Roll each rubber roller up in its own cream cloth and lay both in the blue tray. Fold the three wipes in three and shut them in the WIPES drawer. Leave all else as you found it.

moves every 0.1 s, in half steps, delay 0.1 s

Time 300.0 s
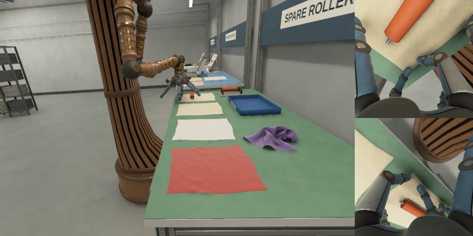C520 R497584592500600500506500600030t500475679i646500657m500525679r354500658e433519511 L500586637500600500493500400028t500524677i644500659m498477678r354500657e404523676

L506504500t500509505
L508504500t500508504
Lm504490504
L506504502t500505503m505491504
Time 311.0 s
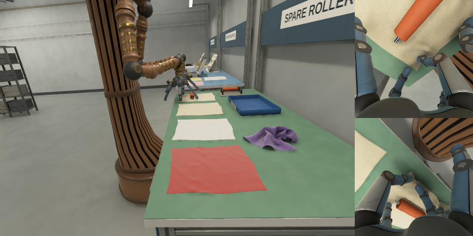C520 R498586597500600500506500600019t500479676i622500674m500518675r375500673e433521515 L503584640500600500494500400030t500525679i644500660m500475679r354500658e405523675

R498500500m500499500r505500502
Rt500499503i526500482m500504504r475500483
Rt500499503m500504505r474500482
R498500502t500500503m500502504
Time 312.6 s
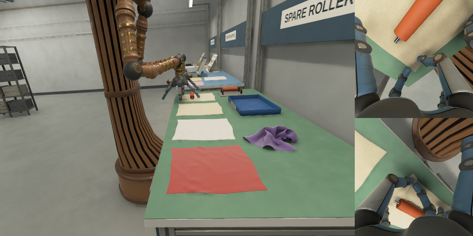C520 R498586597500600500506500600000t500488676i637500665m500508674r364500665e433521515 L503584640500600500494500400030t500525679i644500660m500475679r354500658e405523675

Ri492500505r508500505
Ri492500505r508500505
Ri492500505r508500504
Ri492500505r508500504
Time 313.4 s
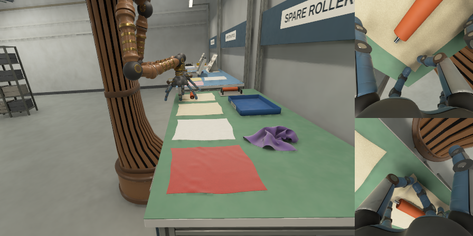C520 R498586597500600500506500600000t500488676i618500676m500508674r380500675e433521515 L503584640500600500494500400031t500525679i644500660m500475679r354500658e405523675

L488500493t500503500m500496500
L488500495
L490500497t500504500m500496500
L492502496
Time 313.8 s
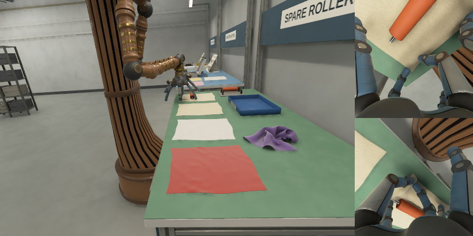C520 R498586597500600500506500600000t500488676i616500677m500508674r384500677e433521515 L501584638500600500494500400039t500529679i644500660m500471679r354500658e404523676

L494506496
L496506498
L498504500
hold
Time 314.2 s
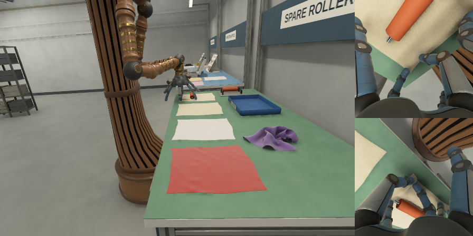C520 R498586597500600500506500600000t500488676i616500677m500508674r384500677e433521515 L500585638500600500494500400044t500532679i644500660m500469679r354500658e403523676

hold
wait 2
L498502500
hold
L498502502
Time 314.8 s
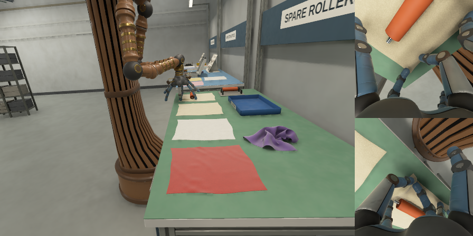C520 R498586597500600500506500600000t500488676i616500677m500508674r384500677e433521515 L500585638500600500494500400044t500532679i644500660m500469679r354500658e403523676

L498504502
L498504500
hold
Lm500499500
hold
Lt500499500i502500498
Lt500495500m500504500
L498502500
Lt500499500
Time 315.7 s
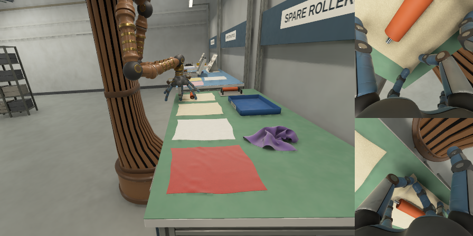C520 R498586597500600500506500600000t500488676i616500677m500508674r384500677e433521515 L500586638500600500494500400043t500531679i643500660m500468679r354500658e403523676

Lt500501500m500505500
Lm500505500
Lt500501500m500505500
Lm500506500
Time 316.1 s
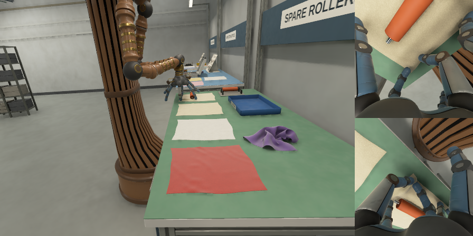C520 R498586597500600500506500600000t500488676i616500677m500508674r384500677e433521515 L500586638500600500494500400039t500531679i643500661m500473679r354500658e403523676

Lt500497499m500503499
L498502498t500494498i501500499m500507497r504500504
Lt500494498i497500502m500507496r507500506
Li496500504r508500506
L498500500i496500503r507500506
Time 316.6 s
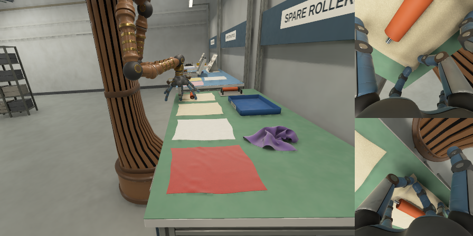C520 R498586597500600500506500600000t500488676i616500677m500508674r384500677e433521515 L500586638500600500494500400028t500527678i641500662m500479677r357500660e403523676

L498500500m500501500r508500506
L498502498t500499500i497500502r508500506
Li495500503r503500502
Li495500503m500501500r502500501
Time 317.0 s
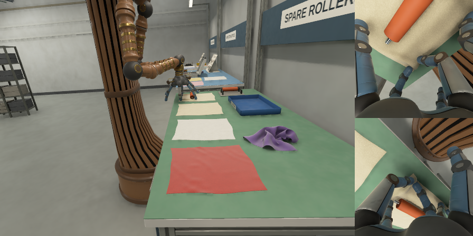C520 R498586597500600500506500600000t500488676i616500677m500508674r384500677e433521515 L500586637500600500494500400024t500525677i636500666m500481676r367500668e403523676

Li495500503
Li495500503r503500501
Lt500499500i495500503m500501500r503500502
Lt500497499i494500504m500504498r506500503
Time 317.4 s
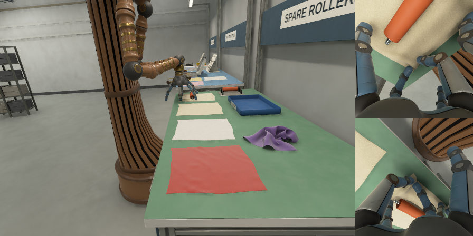C520 R498586597500600500506500600000t500488676i616500677m500508674r384500677e433521515 L500586637500600500494500400023t500524677i630500670m500482676r369500669e403523676

L498500500t500496499i493500504m500505498r508500505
Li493500504m500505498r508500504
L498500498r508500504
Lt500498499i495500502m500502499
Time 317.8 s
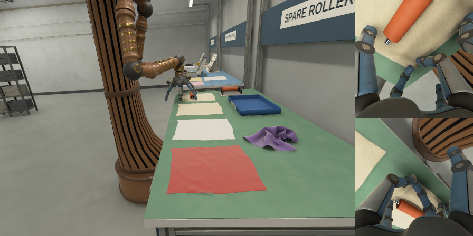C520 R498586597500600500506500600000t500488676i616500677m500508674r384500677e433521515 L500586637500600500494500400015t500521676i621500675m500486674r378500674e403523676

L498500498r505500502
L498502498i497500501m500501500
Lt500499500i498500501m500501500
L498500500
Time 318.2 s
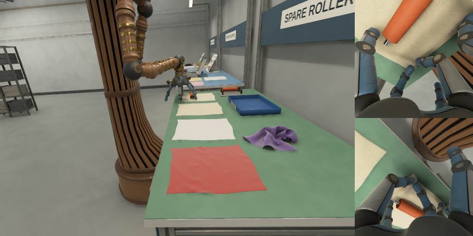C520 R498586597500600500506500600000t500488676i616500677m500508674r384500677e433521515 L500587636500600500494500400012t500519675i617500676m500488674r384500676e403523676

Lt500499500
Lm500501500
hold
Lm500501500
Lt500499500m500501500
L498500500
L500502500502500500500
L500502500t500499500m500501500
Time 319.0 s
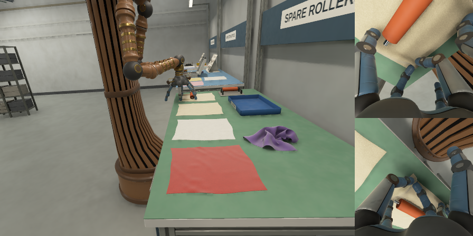C520 R498586597500600500506500600000t500488676i616500677m500508674r384500677e433521515 L500587636500600500494500400010t500518676i616500677m500489674r384500676e403523675

Lt500499500
Lm500502499
Lt500499500
L500502500
hold
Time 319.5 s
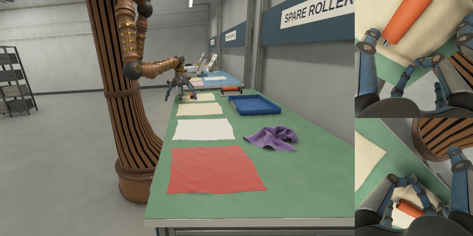C520 R498586597500600500506500600000t500488676i616500677m500508674r384500677e433521515 L500587636500600500494500400008t500517675i616500677m500490674r384500676e404523675

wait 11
L498502504
L498502504498498500500
Lt500499500
hold
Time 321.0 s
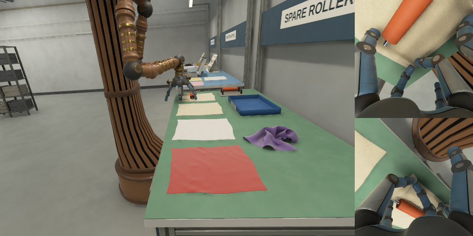C520 R498586597500600500506500600000t500488676i616500677m500508674r384500677e433521515 L500587636500600500494500400007t500517675i616500677m500490674r384500676e404523675

hold
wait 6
L500502502502502498500
hold
hold
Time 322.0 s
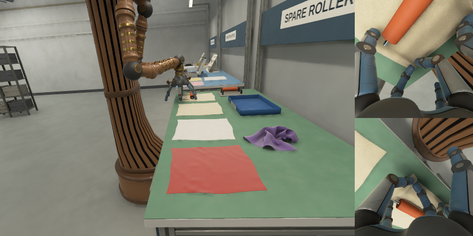C520 R498586597500600500506500600000t500488676i616500677m500508674r384500677e433521515 L500587636501600500493500400007t500517676i616500677m500490674r384500676e403523675

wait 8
L500502502502500500500
hold
hold
hold
L500500504
hold
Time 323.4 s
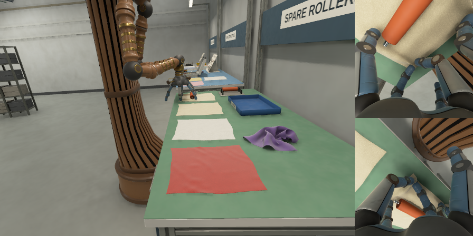C520 R498586597500600500506500600000t500488676i616500677m500508674r384500677e433521515 L500587636500600500493500400007t500517676i616500677m500490674r384500676e404523675

L500502502
Lm500501500
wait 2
Rt500503498i501500499m500495497r499500500 L500500502500498500500t500497499i501500500m500503499
R498498500t500507496m500490494 Lt500494497i501500499m500508495r499500500
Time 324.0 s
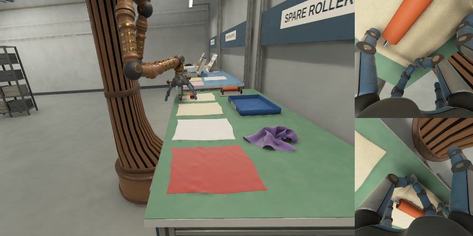C520 R498586597500600500506500600000t500488676i616500677m500508674r384500677e433521515 L500587636500600500493500400006t500516676i616500677m500491674r384500676e404523675

Rm500489494 Lt500493497m500509495
Rt500508496r501500500 L498498502i499500500r500500501
R498498500
Ri499500501m500489493 L498496500t500495497m500507496
